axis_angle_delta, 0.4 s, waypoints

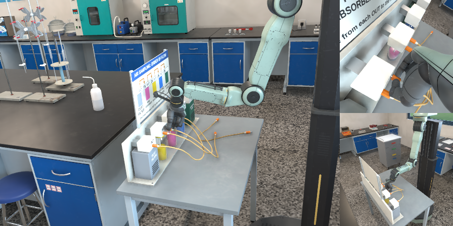R 583 134 162, 17 36 -92, 11 -93 -34, 0, tips 23 42 129, 24 68 131, 8 55 76, -13 52 67. Base. Camera -85 1458 895, 41 -82 -39, -91 -41 -9

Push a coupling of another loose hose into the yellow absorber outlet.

position: 1.5 0.5 0.0; rotation: 1.00 0.05 0.03 7.4; thumb: 0.1 2.1 -1.1; index: 0.5 -2.3 -1.7; middle: 0.0 -0.1 0.1; ring: 0.0 0.0 0.0
base: 0.0 0.0 0.0
